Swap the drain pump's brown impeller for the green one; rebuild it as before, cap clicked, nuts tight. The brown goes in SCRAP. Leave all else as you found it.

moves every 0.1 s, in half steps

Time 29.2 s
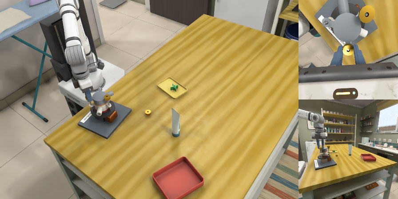C544 R414717477500600500552500415026e392642566

R500498500498370501500
R500498498498368500500
R502498499500368500500
R502498499500370502500
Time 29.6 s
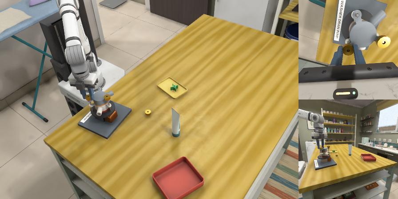C544 R414717477500600500599500488026e392642566

R502498499498370501500
R502498499498370501500
R502498499500370502500
R502498499500370502500
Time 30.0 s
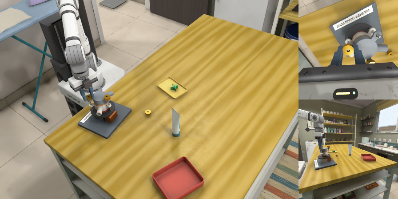C544 R414717477500600500571500570026e392642566

R502498499500368502500
R502498499500368502500
R502498499498370501500
R502498499498370501500
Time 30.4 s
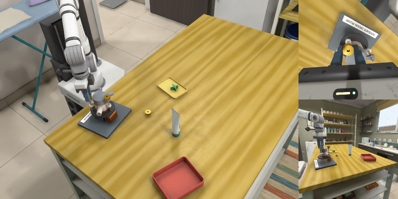C544 R414717477500600501489499599026e392642566

R504498501498370501500
R504500501498368501500
R504500501498368500500
R502500500498370500500
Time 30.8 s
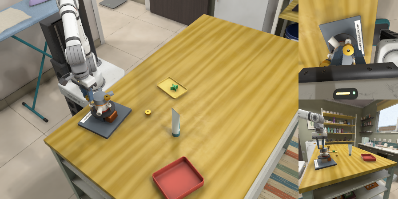C544 R414716477500600500415500553026e392642566

R502500500498378500500
R502500500500420500500
R502500500500466500500
hold
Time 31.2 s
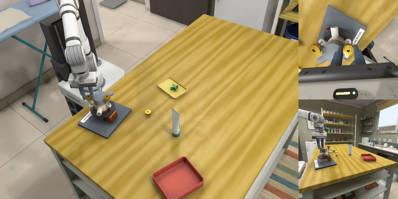C544 R414716477500600500400500498026e392642566

hold
R502500500498500500511
hold
hold
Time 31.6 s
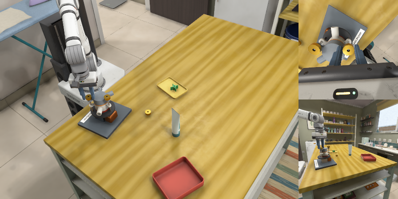C544 R414716477500600500400500498035e392642567

hold
R500500500500508500500
R500498500500548500500
R500498500500594498500
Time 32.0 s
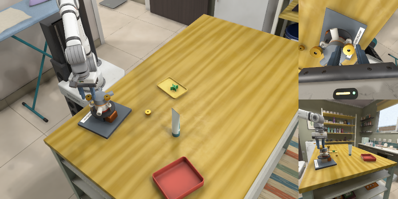C544 R414716477500600500402500518037e392642567

R498498500500622498500
R498500500500628498500
R500500500500630500500
R500500500500630500500
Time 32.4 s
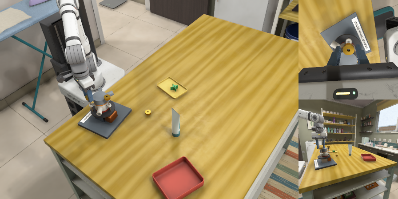C544 R414716477500600499451500587037e392642567

R500500500500630498500
R500500500500630498500
R500500500500632498500
R500500500500632498500
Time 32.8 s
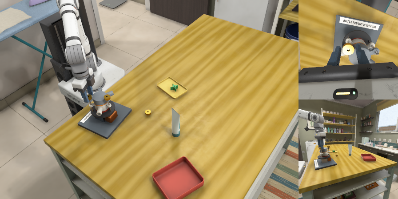C544 R414716477500600499538501592037e392642567

R500500500500630498500
R500500500502630499500
R500500500502630499500
R500500500500630500500
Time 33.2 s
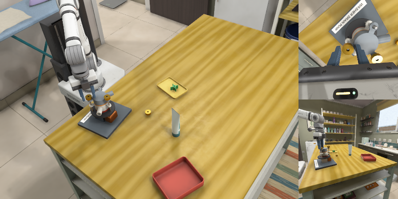C544 R414716477500600500596500528037e392642566

R500498502500630500500
R500498502500630498500
R500500500500632498500
R500500498500632498500
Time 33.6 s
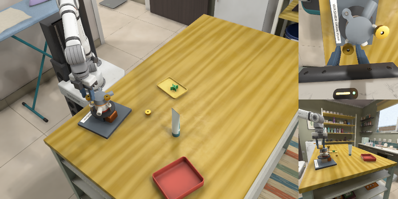C544 R414716477500600500581500442037e392642566

R500500500500630500500
R500500500500630500500
R500500500500630500500
R500500500500630498500
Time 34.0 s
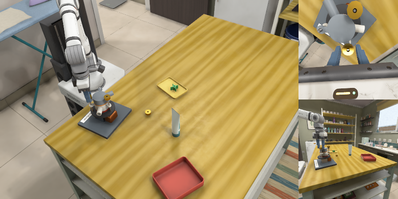C544 R414716477500600500505500400037e392642566

R500500500500630498500
R500500500500630498500
R500498500500630500500
R500500500500624500463
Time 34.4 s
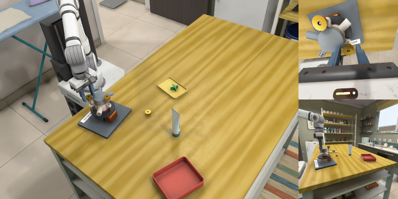C544 R414716477500600500425500433037e392642566

R500500500500582500500
hold
R500498500500506500500
hold
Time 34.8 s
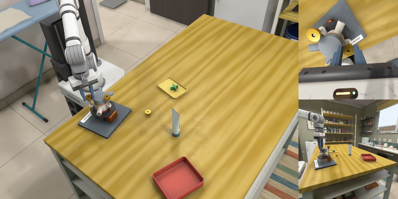C544 R414716477500600500411500455028e392642566

hold
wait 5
R500496500500452500500
R500496500500404500500
R500496500500374502500
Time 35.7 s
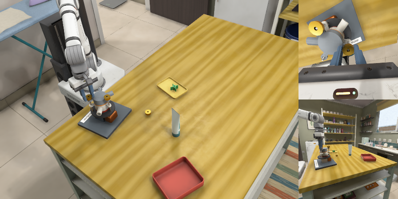C544 R414716477500600500429500430028e392642566

R500496500500370502500
R500496500498370501500
R500496500498370501500
R500496500498370501500
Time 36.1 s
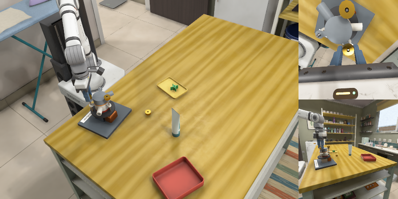C544 R414716477500600501510501400028e392642566

R500496500498368501500
R500496500498368501500
R500496498498370501500
R500496498498370501500
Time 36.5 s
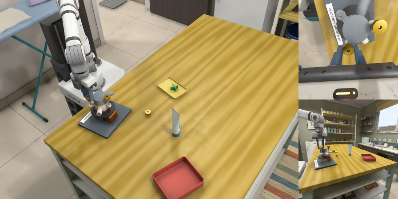C544 R414716477500600501584501446028e392642566

R500496498498370500500
R500496498498370500500
R500496498498370500500
R500496498498368500500
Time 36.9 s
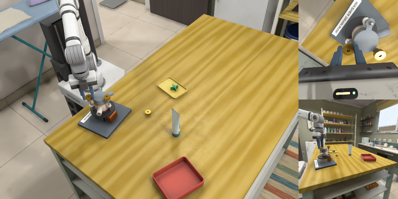C544 R414716477500600501595500532028e392642566

R502496499498368500500
R502496499498370500500
R502496499498370500500
R502496499498370500500
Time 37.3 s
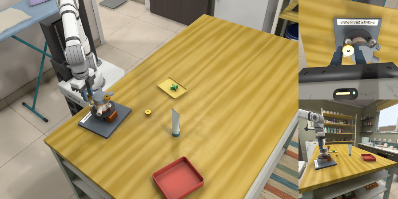C544 R414716477500600501534499594028e392642566

R502496499498368500500
R502496499498368500500
R502496499498370500500
R502496500498370500500
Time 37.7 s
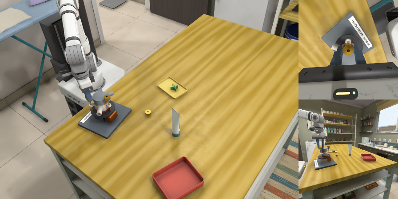C544 R414716477500600501447499585028e392642566

R502496500498370500500
R502498500498370500500
R502498500498378500500
R502498500498418500500
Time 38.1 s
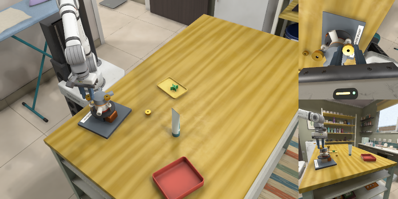C544 R414716477500600501401499513028e392642566

hold
hold
hold
R502498500498500500510
R502498500498500500509
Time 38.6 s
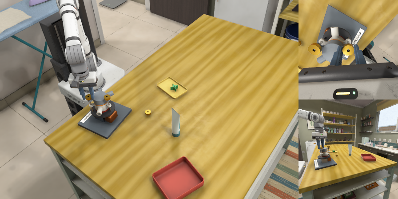C544 R414716477500600500400500498028e392642566

hold
hold
R498500500500526500500
R498498500500572498500
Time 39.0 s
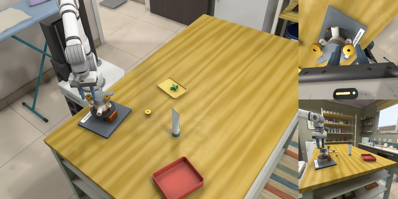C544 R414716477500600500400500503037e392642567

R500498500500610498500
R500500500500626498500
R500500500500630500500
R500500500500630500500
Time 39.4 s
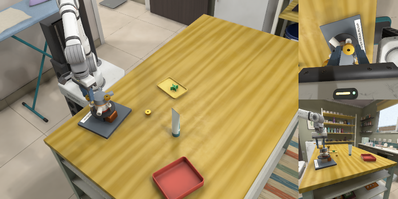C544 R414716477500600500433500574037e392642567

R500500500500630498500
R500500500500630498500
R500500500500630498500
R500500500500630498500
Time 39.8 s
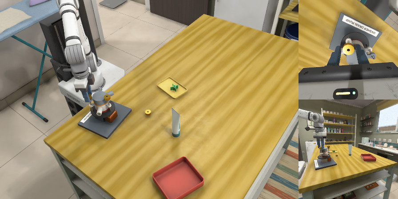C544 R414716477500600500516500599037e392642567

R500500500500630498500
R500498500500632498500
R500498500502632499500
R500500500502630499500
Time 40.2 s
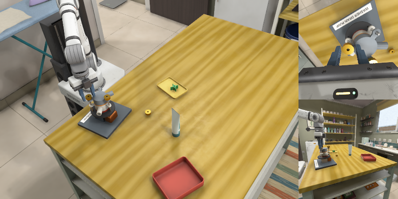C544 R414716477500600500588500548037e392642567

R500500500500630500500
R500500502500630500500
R500500502500630498500
R500500500500630498500
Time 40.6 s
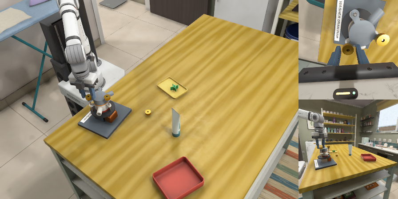C544 R414716477500600500592500462037e392642567

R500500498500632498500
R500498500500632500500
R500500500500630500500
R500500500500630498500
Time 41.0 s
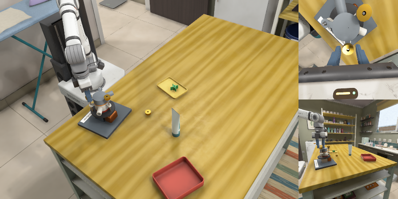C544 R414716477500600500527500404037e392642566

R500500500500630498500
R500500500500630498500
R500500500500630500500
R500500500500630500500
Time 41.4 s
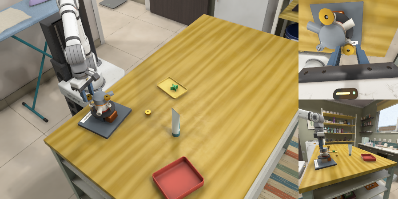C544 R414716477500600500442500419037e392642566

R500498500500604500463
R500498500500556500500
R500500500500518500500
hold
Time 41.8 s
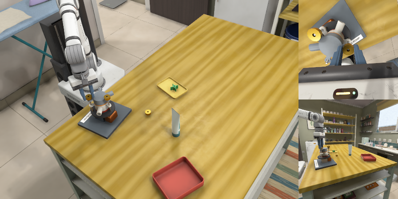C544 R414716477500600500411500454027e392642566

hold
hold
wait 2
R500494502500470500500
R500490502500438500500
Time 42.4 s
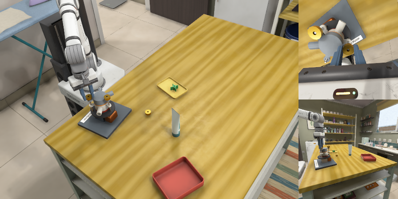C544 R414716477500600500417500444027e392642566

R500488502500404500500
R500488502500384500500
R500488500500372502500
R500488500500370502500
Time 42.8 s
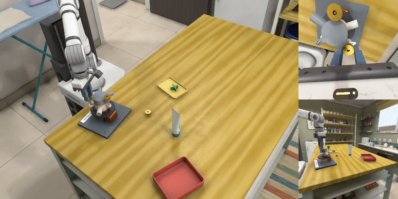C544 R414716477500600500482500402027e392642567

R500488500500370502500
R500488500500370500500
R500488500500370500500
R500488500498368500500
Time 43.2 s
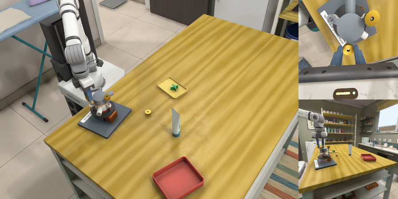C544 R414716477500600500566500424027e392642567

R500488498498368500500
R500488498498370501500
R500488498498370501500
R500488498498370501500
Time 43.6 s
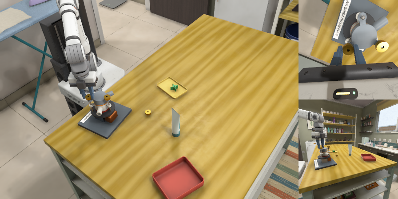C544 R414716478500600500600500505027e391642567

R500488498500370502500
R500488498498368501500
R502490499498368500500
R502490499498370500500
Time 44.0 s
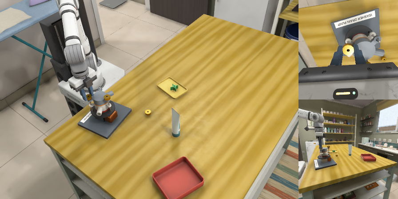C544 R413716477500600501558500581027e392642567

R502490499498370501500
R502490499498370501500
R502490499498368500500
R502490499498368500500
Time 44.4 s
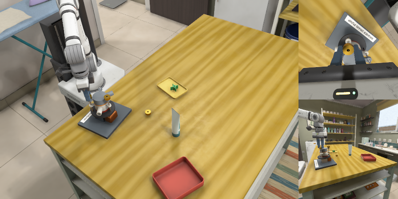C544 R413715477500600501473499596027e392642566

R502490500498370500500
R502490500498378500500
R502490500498420500500
R502490500498466500500
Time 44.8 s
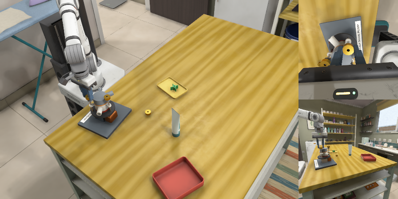C544 R414715477499600500418500557027e392642567

hold
hold
R502490500500478498500
R502490500500450500500
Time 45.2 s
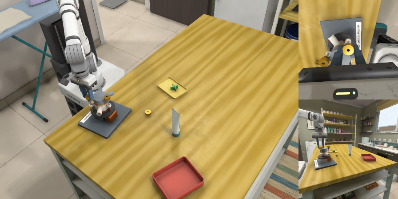C544 R414715477500600500412500548026e392642567

R502490500500418500500
R502490500500404500500
R502490500500430500500
R502490500500470500500
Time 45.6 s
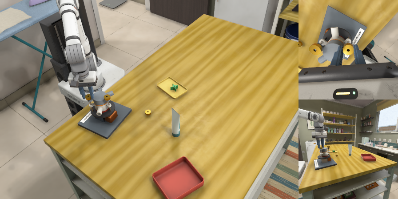C544 R414715477500600500400500499026e392642567

R502490500500494500500
hold
hold
R502490500500502500511
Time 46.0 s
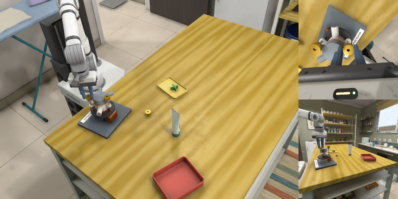C544 R414715477500600500400500497026e392642566

hold
hold
R500500502500500500500
R498506500500512500500
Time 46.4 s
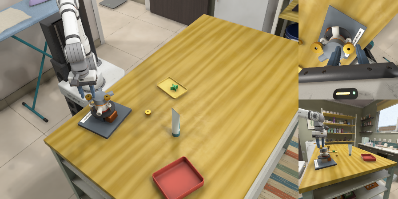C544 R414714477500600500400500498037e392642567

R500510502500534500500
R500510500500564498500
R500506500500592498500
R498502500500586500463
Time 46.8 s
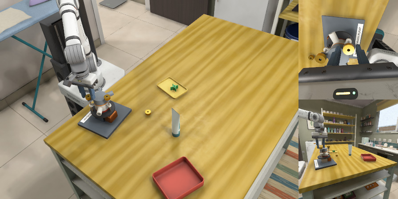C544 R414716477500600500411500545037e392642567

R500500500500550500500
hold
hold
hold
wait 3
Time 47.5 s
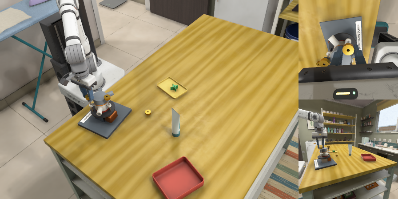C544 R414716477500600500417500556027e392642567

R502494500500490500500
R502490500500482500500
R502490500500484500500
hold
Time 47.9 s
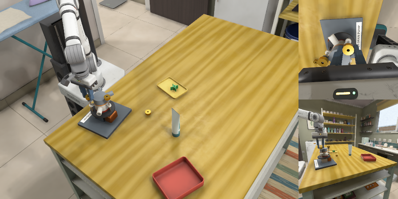C544 R414716477500600500413500549027e392642567

hold
R502490500500478500500
R502490500500456500500
R500490500500430500500
